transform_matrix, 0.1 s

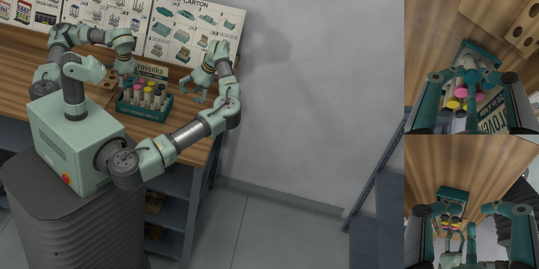R 534 -6 191, -17 30 -94, -96 -26 9, 37, tips 0 -27 132, 23 13 133, -23 13 133. L 420 258 143, 13 8 -99, 0 100 8, 27, tips 0 21 146, 19 -11 146, -19 -10 146. Base. Camera -488 -899 1232, 58 46 -68, 69 -72 11
right matrix: 0.222 -0.961 -0.168 0.534 -0.918 -0.264 0.297 -0.006 -0.330 0.089 -0.940 0.191; gripper: 0.037; thumb: 0.000 -0.027 0.132; index: 0.023 0.013 0.133; middle: -0.023 0.013 0.133
left matrix: -0.991 0.003 0.131 0.420 0.014 0.997 0.080 0.258 -0.130 0.082 -0.988 0.143; gripper: 0.027; thumb: 0.000 0.021 0.146; index: 0.019 -0.011 0.146; middle: -0.019 -0.010 0.146
base: 0.000 0.000 0.000

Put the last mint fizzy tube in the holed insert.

right matrix: 0.221 -0.961 -0.169 0.535 -0.918 -0.264 0.297 -0.006 -0.330 0.089 -0.940 0.190; gripper: 0.038; thumb: 0.000 -0.027 0.133; middle: -0.024 0.013 0.133
left matrix: -0.992 0.003 0.130 0.420 0.014 0.997 0.080 0.258 -0.129 0.081 -0.988 0.142; gripper: 0.025; thumb: 0.000 0.022 0.146; middle: -0.019 -0.011 0.146
